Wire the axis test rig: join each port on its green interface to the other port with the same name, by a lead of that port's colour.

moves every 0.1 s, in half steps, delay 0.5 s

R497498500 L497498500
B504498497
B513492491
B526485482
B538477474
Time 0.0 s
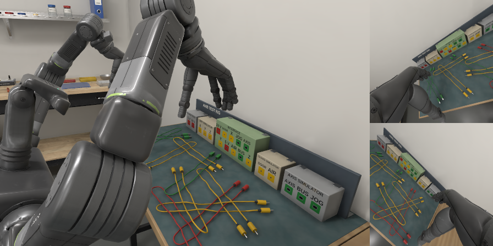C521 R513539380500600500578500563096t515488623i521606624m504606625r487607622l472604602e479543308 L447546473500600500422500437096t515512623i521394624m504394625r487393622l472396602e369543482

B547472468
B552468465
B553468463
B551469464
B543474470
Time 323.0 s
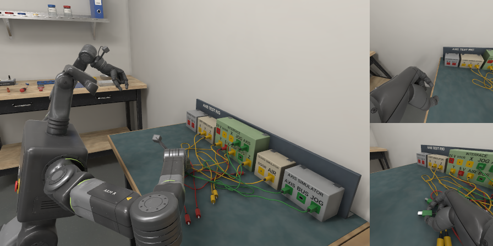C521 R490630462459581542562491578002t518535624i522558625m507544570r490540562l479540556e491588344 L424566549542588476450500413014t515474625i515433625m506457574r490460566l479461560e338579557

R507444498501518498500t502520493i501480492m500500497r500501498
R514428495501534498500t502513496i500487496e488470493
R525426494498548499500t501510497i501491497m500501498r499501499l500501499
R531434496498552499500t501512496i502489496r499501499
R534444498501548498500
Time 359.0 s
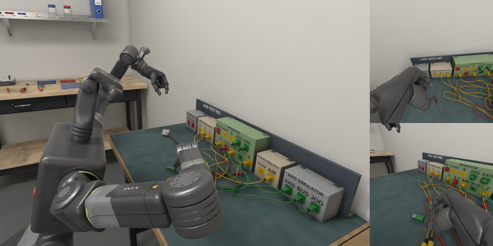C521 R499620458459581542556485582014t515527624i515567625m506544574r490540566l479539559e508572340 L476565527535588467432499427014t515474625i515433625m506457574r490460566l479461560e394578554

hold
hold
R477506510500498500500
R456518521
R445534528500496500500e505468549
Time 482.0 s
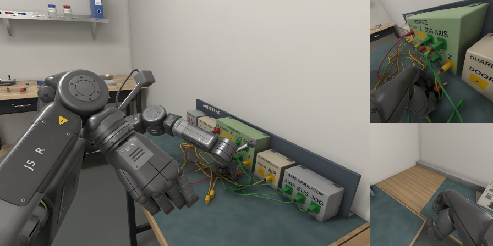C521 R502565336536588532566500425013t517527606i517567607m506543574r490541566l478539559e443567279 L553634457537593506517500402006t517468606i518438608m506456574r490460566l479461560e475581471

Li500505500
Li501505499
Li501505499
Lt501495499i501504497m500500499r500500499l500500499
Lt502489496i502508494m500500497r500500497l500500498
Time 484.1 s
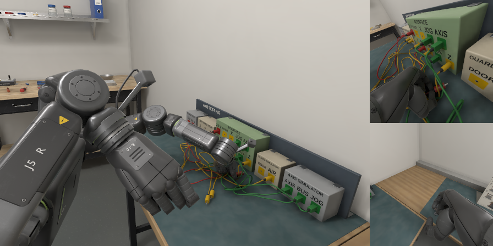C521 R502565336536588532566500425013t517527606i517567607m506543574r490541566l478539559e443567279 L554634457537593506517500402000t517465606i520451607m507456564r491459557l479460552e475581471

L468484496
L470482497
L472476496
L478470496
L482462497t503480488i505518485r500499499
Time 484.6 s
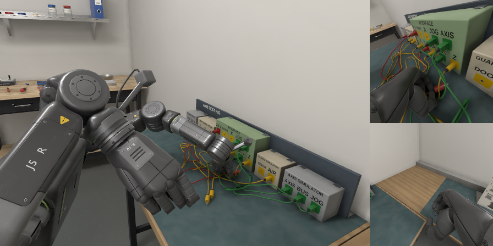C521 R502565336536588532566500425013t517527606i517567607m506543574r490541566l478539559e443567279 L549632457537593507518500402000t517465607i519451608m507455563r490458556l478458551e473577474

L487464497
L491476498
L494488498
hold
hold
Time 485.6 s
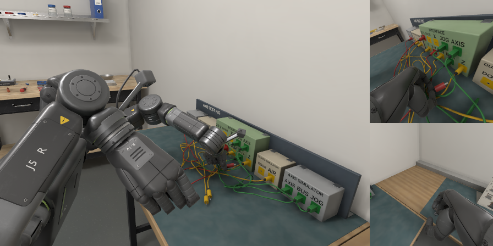C521 R502565336536588532566500425013t517527606i517567607m506543574r490541566l478539559e443567279 L543624456536593507518500402000t518464607i519451608m507455563r490457556l478458551e470571478

L441472530500498500500e469472550
L432480546e462470559
L431486560500496500500t504479487i505518484e454466563
L432494566t503482489i504516486m500500501r500500501l500500501e450468562
L436496570500496500500t502485491i503514489m500501502e448476564
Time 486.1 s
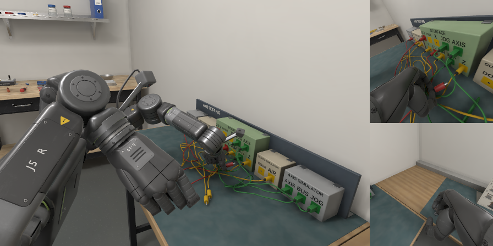C521 R502566336536588532566500425013t517527606i517567607m506543574r490541566l478539559e443567279 L541623456537593507517500402000t517464607i519451608m507455563r490457556l478458551e470571478

L435500571t502487493i503512491r500501502l501501502
L437498572499496502500m500501502r500501502
L440500575499496502500t502489494i502510492m500500502r500501502l501501502
L446502577t502492496i502507494m500500502
L451504581502496501500t501494497i501505496m500500502r500500501e442510562
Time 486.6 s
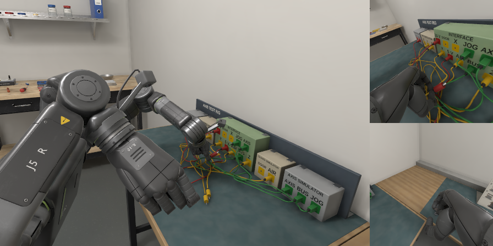C521 R502565336536588532566500425013t517527606i517567607m506543574r490541566l478539559e443567279 L527620468537592507519500402000t517464607i519451608m507455563r490457556l478458551e460563492

L453502580m500500502r500500502l500500501e443510554
L456502580500496500500t501493497e442514552
L458500581500496500500i501506496r500500501e441524553
L461502583500494500500t501492496i502507495r500500499e441534553
L462502585t501495497i501505496e441534548
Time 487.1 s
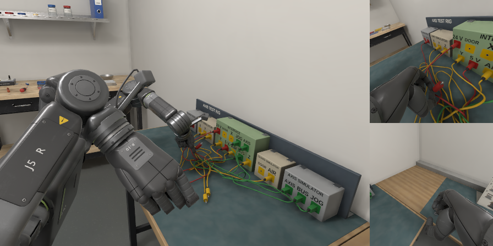C521 R502565336536588532566500425013t517527606i517567607m506543574r490541566l478539559e443567279 L513620486537593508522499402000t517465607i519451608m507456566r490458559l479460554e447563509

L464502583500496500500
L462502585500496500500r500500501
L464502583500494500500
L465502584m500500501l501500501
L466502583501496498500e444550530
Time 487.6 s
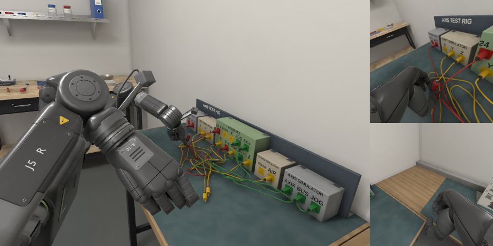C521 R502565336536588532566500425013t517527606i517567607m506543574r490541566l478539559e443568279 L503621505536593509525499403000t518464607i520452608m507456568r490458560l478460555e432568523

L465502584501496498500e446556527
L467502586i501504497
L467502586500496500500t500495498
L469504582t500494498i501505497
L469504582503496500500
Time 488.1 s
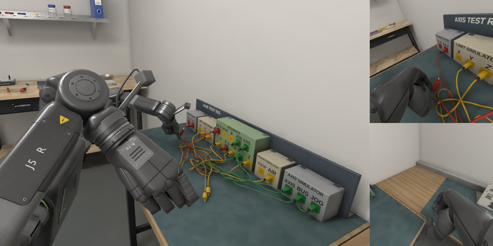C521 R502565336536588532566500425013t517527606i517567607m506543574r490541566l478539559e443568279 L495622526536593510528499404000t518465607i520452607m507456568r490458561l479460555e417577533

L472504582503496500500t500493497i501503498
L471502584t500492496i501503497
L471502584500496500500i500504497
L471502581t500497499i498500499m500500497r500500497l500500498
L473502578t500500499i498499500
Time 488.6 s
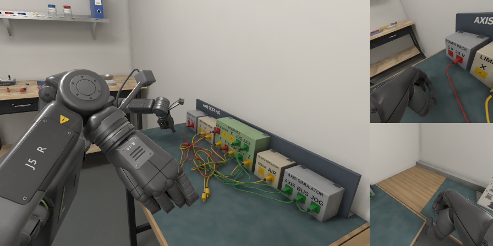C521 R502565336536588532566500425013t517527606i517567607m506543574r490541566l478539559e443567279 L487624547536593510531499405000t518463606i520453607m507456569r490458561l479460555e404589538

L477502566501498498500i499499500m500500499r500500499
L482500549l500500501
L489500527r500500501
Lt501495498i501504498m500500501r500500501
L498496499t502488494i502510493
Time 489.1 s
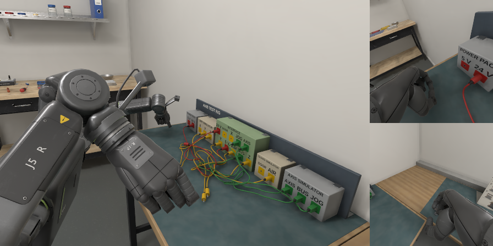C521 R502565336536588532566500425013t517527606i517567607m506543574r490541566l478539559e443567279 L481625568535593512534499406000t517462606i520451607m507456567r490458560l479460554e395596539

Lt501490495i501509495m500500498r500499498l501499498
Lt500496498i500503498m500500497
Lt500501500i500499500r500499497l500499498
Lr500500499l500500499
Lm500500501r500501501l500501501
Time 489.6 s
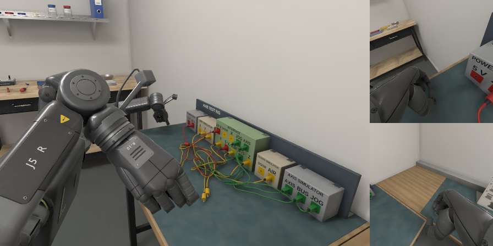C521 R502565336536588532566500425013t517527606i517567607m506543574r490541566l478539559e443567279 L478626576536593512534499406000t518462605i520451607m507456567r490458560l478460555e392599539

Lm500500502
Lt501491495i501508495m500500503r500501502l501501502
Lt502484490i503514490m500500501
Lt502487492i502511492m500499498r499499498l500499498
Lt501492496i501507496m500500497r500499497l500499498
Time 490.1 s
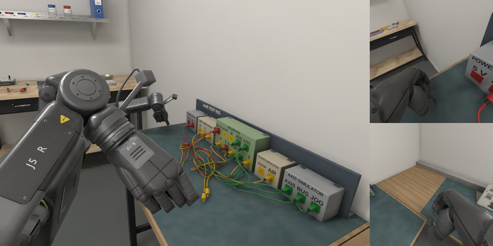C521 R502565336536588532566500425013t517527606i517567607m506543574r490541566l478539559e443567279 L478626576536593513534500406000t517462606i520449607m507456565r490458558l478459553e392599539

L499496494t501497498i501503498m500500497l500499498
Lt500501500i500499501m500500497r500499498l500499498
Lm500499499r499499499l500500499
Lt500501500m500500502r500500501l500500501
Lm500501504r500501503l501501503
Lt501492496i501507495m500501504r500501503l501501503
L498484496t501493496i501505496
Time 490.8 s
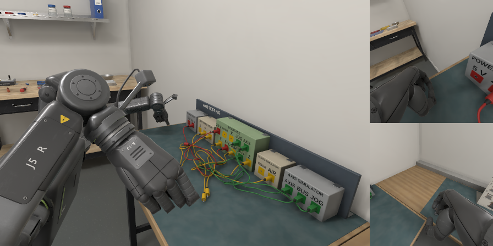C521 R502565336536588532566500425013t517527606i517567607m506543574r490541566l478539559e443567279 L478626576536593513534500406000t517461605i520451606m507456564r490458557l478459552e392599539

L498462496t500501499i499495499m500500504r500502503l501501502
L500436480500504500500t500510501i498484502m499500506r500502504l500501504
L499418456501508498500t500513503i497481503m499500506r500502504l500501504
L499412426501516498500t500511503i498487502r500500502l500500504
L500416404502522497500t500505501r500500502l500500502
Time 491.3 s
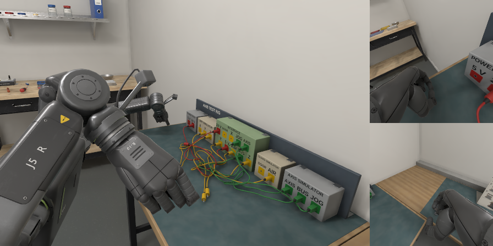C521 R502565336536588532566500425013t517527606i517567607m506543574r490541566l478539559e443567279 L478626576536593513534500406000t517462605i520451606m507456567r490458559l479459554e393599539

L502424393501528496500
L501430387501532496500r500500502
L501432384501536496500i500501500r500499501
L501432384499538494500t500499500
L502430383499540494500
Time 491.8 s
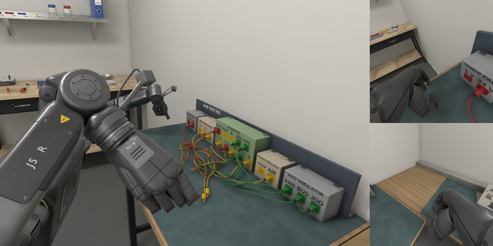C521 R502565336536588532566500425013t517527606i517567607m506543574r490541566l478539559e443567279 L478611568537592511529500404013t517473607i518433608m506456574r490461564l479461558e394596539

L502432386498540496500
L502432386498540496500
L502432386498538496500
L501430387499536494500
L502434393498532496500
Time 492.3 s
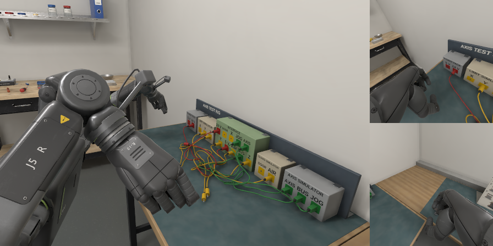C521 R502565336536588532566500425013t517527606i517567607m506543574r490541566l478539559e443567279 L479594541542591501503500400015t517474607i518432608m506456574r490460566l478461559e396592539

L503440401498526496500e529442479
L503448414497520498500
L501458433497514498500
L499466449498510499500
L497478468498506499500
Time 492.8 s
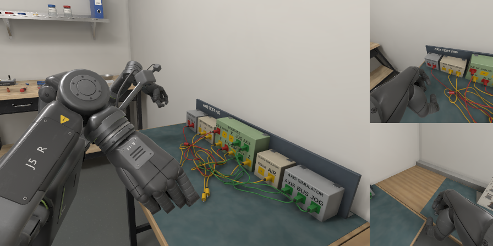C521 R502565336536588532566500425013t517527606i517567607m506543574r490541566l478539559e443567279 L480580516544589488474500403014t517473607i518433608m506456574r490460566l478461559e403582537

L497488485
L498496496
hold
hold
hold
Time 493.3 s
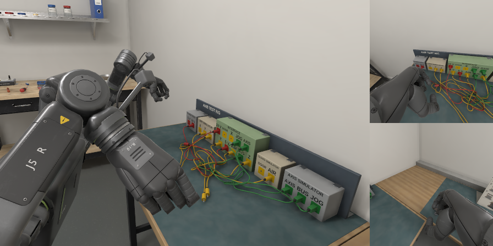C521 R502565336536588532566500425013t517527606i517567607m506543574r490541566l478539559e443567279 L481567494543588479457500410014t517473607i518433608m506456574r490460566l478461559e410570532

hold
L496500502
hold
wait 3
B500504502
B500512505
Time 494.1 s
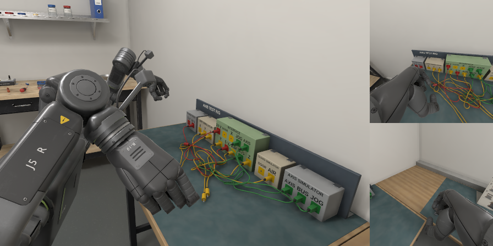C521 R502565336536588532566500425013t517527606i517567607m506543574r490541566l478539559e443568279 L481566491543588478455499411014t517473607i518433608m506456574r490460566l478461559e410569531

B500521508
B500530512
B500538515
B500547519
B500553521
B500559524
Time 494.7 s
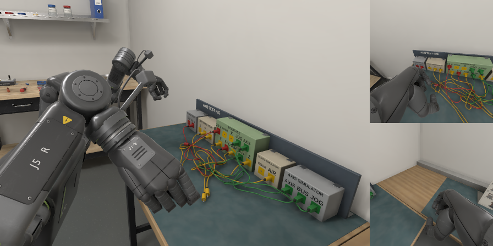C521 R502566339535588533567501426013t517527606i517567607m506543574r490541566l478539559e443568282 L480565494543588479456500410014t517473607i518433608m506456574r490460566l478461559e409569533

B499564526
B499568527
B499571528
B499573529
B499575531
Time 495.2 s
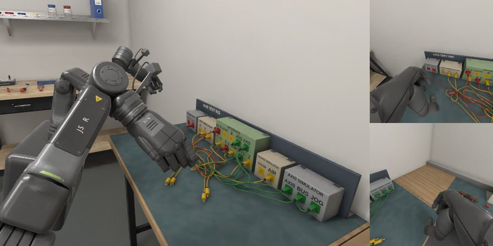C521 R502565365534588534571500429013t517527606i517567607m506543574r490541566l478539559e447567305 L471566519544588481461500408014t517473607i518433608m506456574r490460566l478461559e399569555

B499574531
B499574530
B499572528
B499569528
B499564526
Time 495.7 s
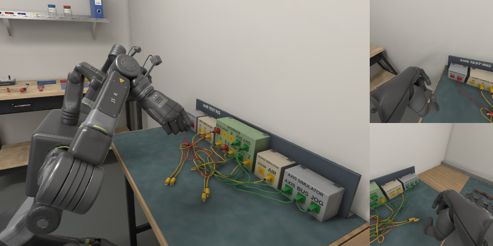C521 R499565417530588537578500437013t517527606i517567607m506543574r490541566l478539559e450568347 L451566566546588486471500404014t517473607i518433608m506456574r490460566l478461559e378569590

B500558524
B500552521
B500545518
B500538515
B500530512
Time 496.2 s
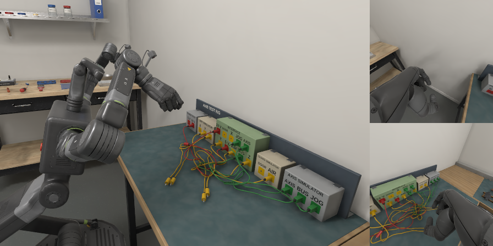C521 R490565466526588540584500446013t517527606i517567607m506543574r490541566l478539559e449568391 L427566610547588490481499402014t517473607i518433608m506456574r490460566l478461559e352569625

B500521509
B500512505
hold
hold
hold
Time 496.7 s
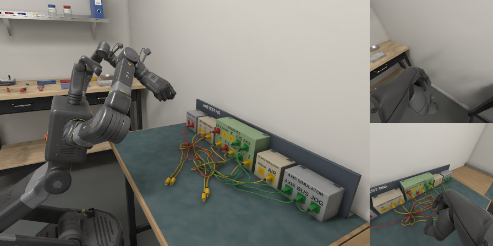C521 R482565497523588542588500452013t517527606i517567607m506543574r490541566l478539559e446568421 L409566636548588493488499401014t517473607i518433608m506456574r490460566l478461559e332569648

hold
hold
hold
hold
hold
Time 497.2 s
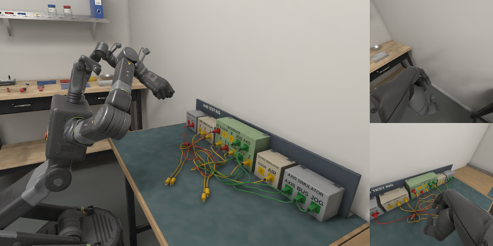C521 R480565501523588542588500453013t517527606i517567607m506543574r490541566l478539559e445568428 L406566640548588494489500401014t517473607i518433608m506456574r490460566l478461559e327569653

R510518500500492500500
R520540503499480502500
R536568505497464500500
R545582507497450500500
R548590509494438501500
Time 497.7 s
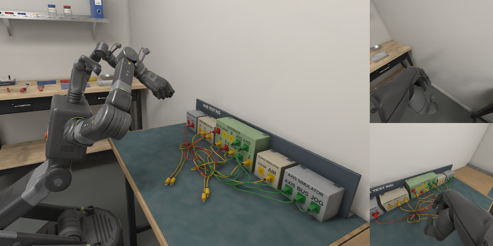C521 R480565502523588542588500453013t517527606i517567607m506543574r490541566l478539559e445568428 L406566640548588494489499401014t517473607i518433608m506456574r490460566l478461559e327569653

R548588509494432501500
R545582510496430499500
R545582510496430499500
R547580511497430498500
R550580513495430496500
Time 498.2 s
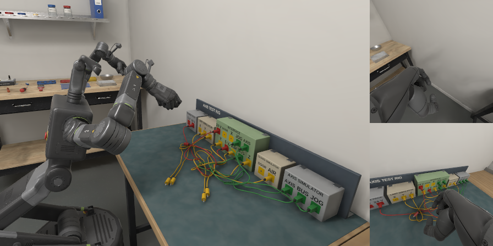C521 R487579503510589545597500477013t517527606i517567607m506543574r490541566l478539559e445578423 L406566640548588494489499401014t517473607i518433608m506456574r490460566l478461559e327569653

R553580513495432496500
R556580516495434496500
R553576516498442496500
R549564515498456496500
R540550511500472497500
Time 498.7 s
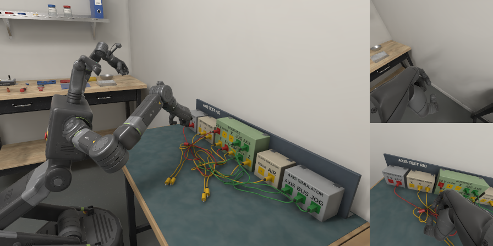C521 R498600506485591539594500535013t517527606i517567607m506543574r490541566l478539559e444590418 L406566640548588494489500401014t517473607i518433608m506456574r490460566l478461559e327569653

R530536508500484497500
R515518504500492497500
hold
hold
hold
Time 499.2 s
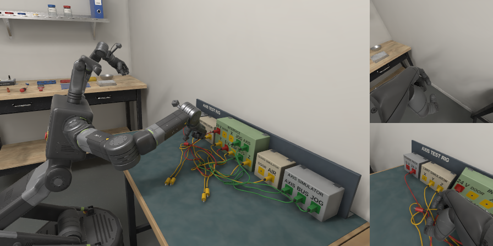C521 R511618509471592525567501574013t517527606i517567607m506543574r490541566l478539559e452593426 L406566640548588494489500401014t517473607i518433608m506456574r490460566l478461559e327569653

hold
hold
hold
R481504518491502488500
R465512536480504477500
R455526546473504469500e495484496
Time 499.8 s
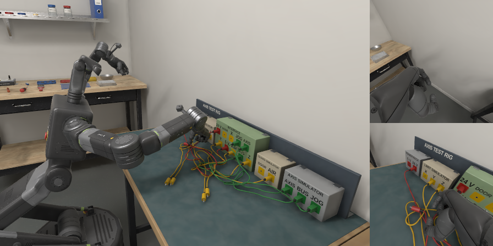C521 R514622510471593524563500578013t517527606i517567607m506543574r490541566l478539559e455594430 L406566640548588494489500401014t517473607i518433608m506456574r490460566l478461559e326569653

R461536541475504470500
R474538528483502479500
R486534515r500499501
R495520504
R496510499i500500501
hold
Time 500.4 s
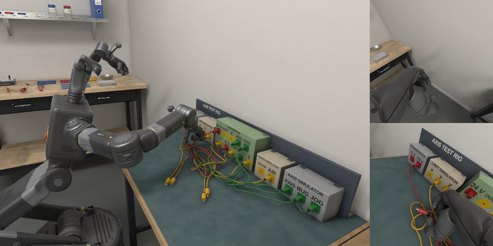C521 R509626515485598512565500576013t517527606i517567607m506543574r490541566l478539559e455592429 L406566640548588494489500401014t517473607i518433608m506456574r490460566l478461559e326569653

Rt500503500i500498500r500500499
Rt500505500i500495500
hold
Ri501494500
Ri501494499
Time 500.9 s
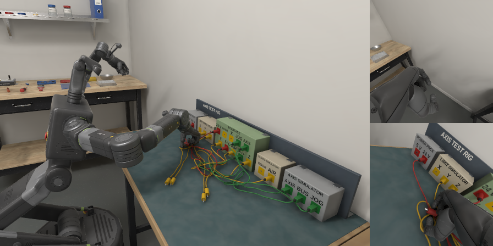C521 R507632518492599507566500575013t517527606i517567608m506543574r490540567l478539560e455592429 L406566640548588494489499401014t517473607i518433608m506456574r490460566l478461559e327569653

Rt500501500i501494499
Rt500502500i500494500
Rt500501499i500497499
Rt501508496i502491495m500501498r500501498l501501498
Rt502515492i503486491m501500497r500500497
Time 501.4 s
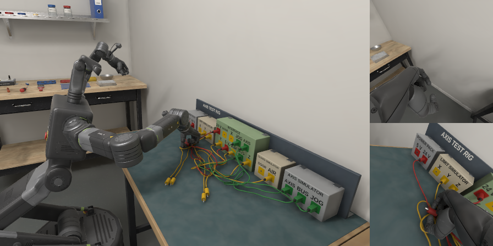C521 R507632518492599507566500575007t517532606i518563609m506543574r490540566l478539559e455592429 L406566640548588494489499401014t517473607i518433608m506456574r490460566l478461559e326569653

Rt502516492i503485491m501500497r500500497l501500497
Rm500500497r500500497l500500498
Rm500500497r500500497l500500498
Rm500500497r500500497l500500498
Ri503485491m500500497r500500497l501501498
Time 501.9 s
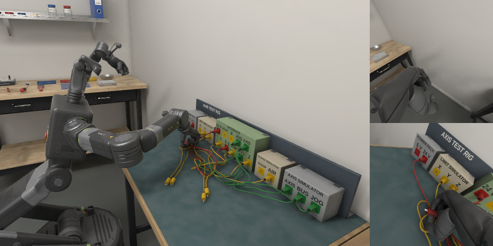C521 R507632518492599507566500575003t517533606i519558608m506543573r490540565l479539558e455592429 L406566640548588494489499401014t517473607i518433608m506456574r490460566l478461559e326569653

hold
R499488502t502516492i503484491m500500497r500500497l500501498
R501470506
R498452519502502501500
R492446537503506502500t502517491i503483490m500501498r499501498l500501498
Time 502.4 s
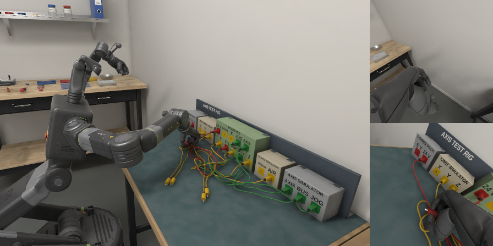C521 R507632518492599507566500576001t517534606i519558608m507543568r490540561l479540555e455592429 L406566640548588494489499401014t517473607i518433608m506456574r490460566l478461559e326569653

R481456551505508504500
R474468560506512505500e517474531
R468480564507514508500i503483489m500501499r500502499
R467486566508516509500
R466490567511516509500
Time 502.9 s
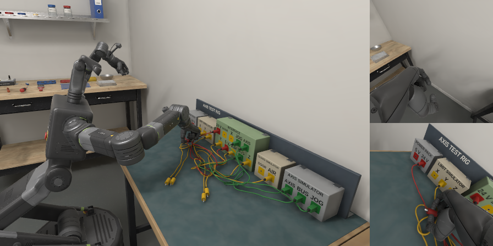C521 R507626520491599507566500575001t517534606i519558608m507543564r491540558l479541552e456591430 L406566640548588494489500401014t517473607i518433608m506456574r490460566l478461559e326569653

R466494567511518509500
R465496569511518509500
R466498567511518509500e517484541
R465498569511516506500e515484542
R466500567511516506500e514482544
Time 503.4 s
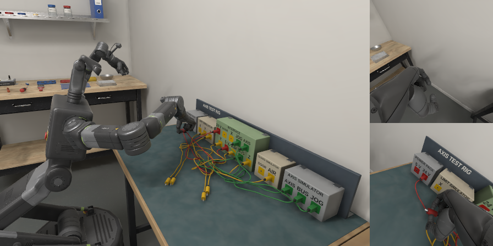C521 R500620535487598514574500567002t516534606i519557608m506545562r490543556l478542551e460586438 L406566640548588494489500401014t517473607i518433608m506456574r490460566l478461559e326569653

R464500566511516506500
R464500566508514506500
R468500561506512505500
R474500550506508502500
R482500534
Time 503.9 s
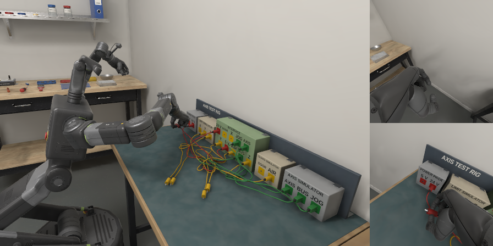C521 R493620550483596524582500557002t516534606i519557608m506545562r490543556l478542551e464582447 L406566640548588494489499401014t517473607i518433608m506456574r490460566l478461559e327569653

R489498517
hold
R500496500500500500500
hold
hold
